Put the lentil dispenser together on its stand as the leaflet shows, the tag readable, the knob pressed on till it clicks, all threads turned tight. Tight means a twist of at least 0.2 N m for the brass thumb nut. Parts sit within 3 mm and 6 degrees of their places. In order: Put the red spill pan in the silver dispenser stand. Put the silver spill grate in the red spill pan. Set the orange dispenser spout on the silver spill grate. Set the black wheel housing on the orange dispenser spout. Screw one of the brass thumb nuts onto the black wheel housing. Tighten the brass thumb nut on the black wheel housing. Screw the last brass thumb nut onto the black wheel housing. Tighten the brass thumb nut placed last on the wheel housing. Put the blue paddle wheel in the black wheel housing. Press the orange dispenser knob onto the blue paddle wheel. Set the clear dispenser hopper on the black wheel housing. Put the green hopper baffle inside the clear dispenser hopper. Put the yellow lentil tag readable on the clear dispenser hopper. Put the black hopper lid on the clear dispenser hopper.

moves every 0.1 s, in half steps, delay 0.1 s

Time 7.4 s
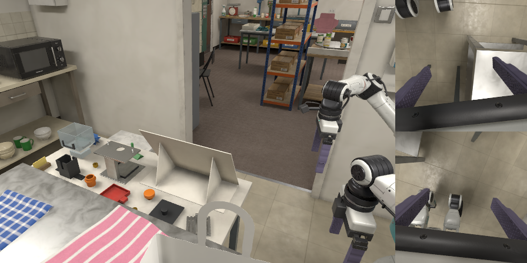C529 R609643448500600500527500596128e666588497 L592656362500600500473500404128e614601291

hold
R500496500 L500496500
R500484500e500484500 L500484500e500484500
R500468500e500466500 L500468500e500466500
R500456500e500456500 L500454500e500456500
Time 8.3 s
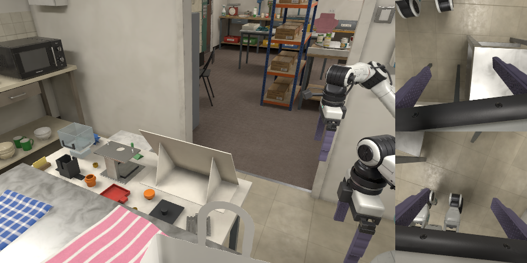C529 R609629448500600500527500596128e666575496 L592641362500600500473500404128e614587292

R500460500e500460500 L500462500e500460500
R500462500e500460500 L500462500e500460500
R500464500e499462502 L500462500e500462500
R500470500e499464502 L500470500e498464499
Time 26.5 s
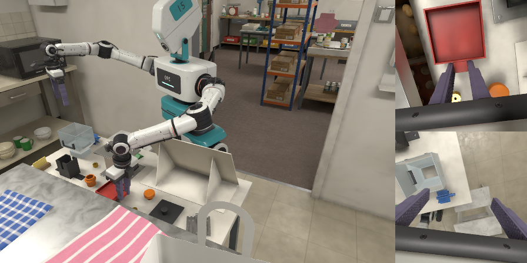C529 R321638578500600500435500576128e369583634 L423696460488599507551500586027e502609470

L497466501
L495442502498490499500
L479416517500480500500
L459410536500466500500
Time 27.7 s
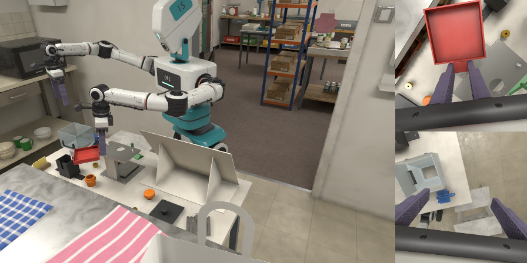C529 R321638578500600500435500576128e369583634 L395659496489599493453500588027e473599485

L446492614501430503500
L448498615501438503500
L452506616500450500500
L457522614500466500500
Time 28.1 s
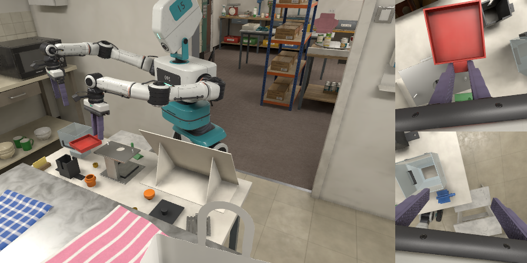C529 R321638578500600500435500576128e369583634 L383658521493599489416500555027e456597505

L465540607
L480562592501496503500
L497584575
L516590551
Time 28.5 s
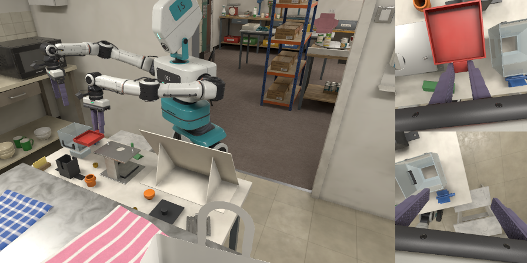C529 R321638578500600500435500576128e369583634 L377669543494599488411500545027e448604518

L535584529
L562572504
L591560484
L607548467
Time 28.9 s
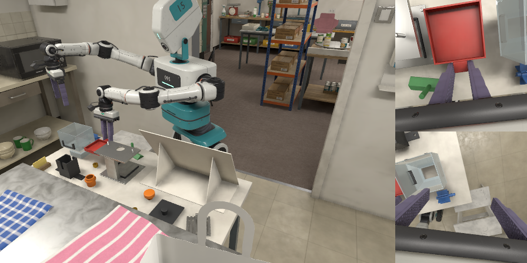C529 R321638578500600500435500576128e369583634 L388687548493599488411499545027e453610508

L613538459e555500417
L602532459e553498432
L583526458
L559522461
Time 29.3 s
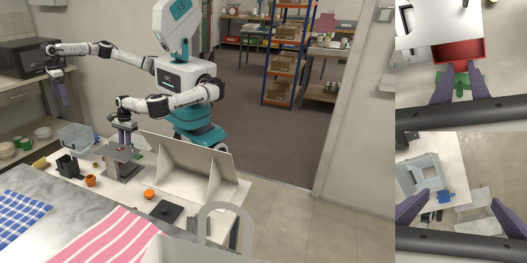C529 R321638578500600500435500576128e369583634 L410695539493599488411499545027e465611491

L536520464
L518514475
L507506490
L501500498498500499500
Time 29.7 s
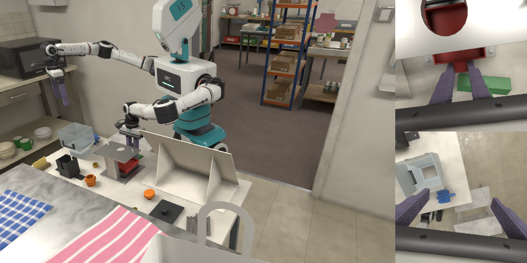C529 R321638578500600500435500576128e369583634 L417699533493599489411499545027e470612487

hold
hold
hold
L499500497499498493500
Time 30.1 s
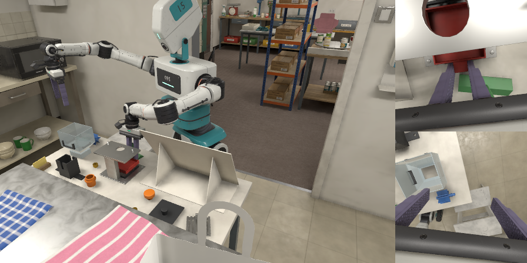C529 R321638578500600500435500576128e369583634 L417699533494599488411500545027e470612487

L501500494497498488500
L502504496
L500508500
L497506503
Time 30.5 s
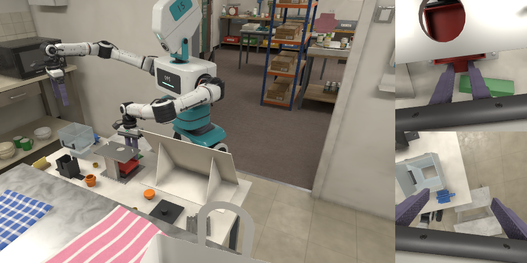C529 R321638578500600500435500576128e369583634 L417700532500599486411506544027e468613489

L494504504
L495504502501500503500
L497504501504500506500
L500506500503500508500
